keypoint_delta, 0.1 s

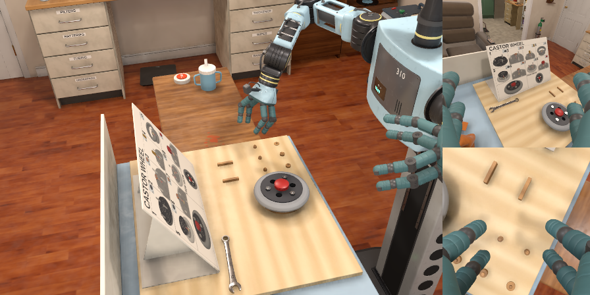R 62 807 1140, -35 90 -27, -62 0 78, 59, tips 18 -38 131, 19 38 131, -19 38 131, -19 -38 131. L 267 496 607, -88 27 38, 37 -11 92, 112, tips 19 66 131, 19 -66 131, -19 -66 131, -19 66 131. Base. Camera 942, -3 62 79, 100 4 0

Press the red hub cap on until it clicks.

R496500547470489491481489510t500500500r500500500 L500500500500501500500500499 B500500500
